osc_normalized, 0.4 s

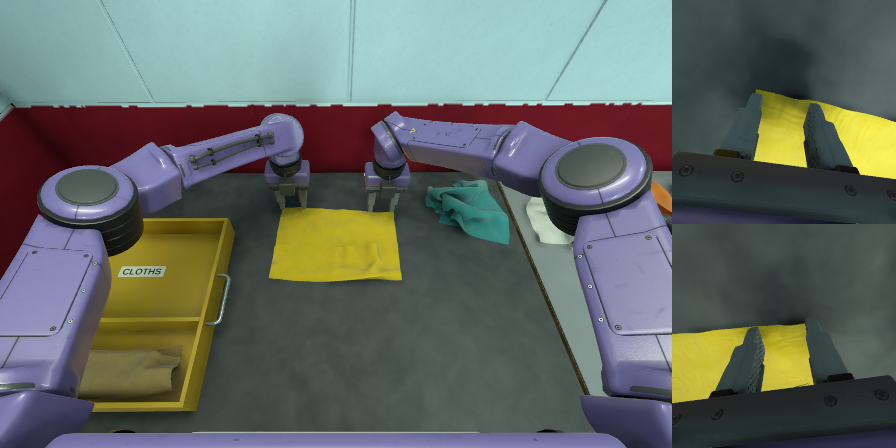R 611 -112 35, 0 0 -100, 0 -100 0, 42. L 621 107 33, 0 0 -100, 0 -100 0, 42. Base. Head 0 54. Camera 123 0 637, 58 0 -81, 0 -100 0

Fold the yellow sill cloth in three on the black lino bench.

[-0.012, 0.014, -0.079, 0.000, 0.000, 0.000, 0.11, 0.002, -0.023, -0.074, 0.000, 0.000, 0.000, 0.10, 0.000, 0.000, 0.000, 0.000, 0.000]
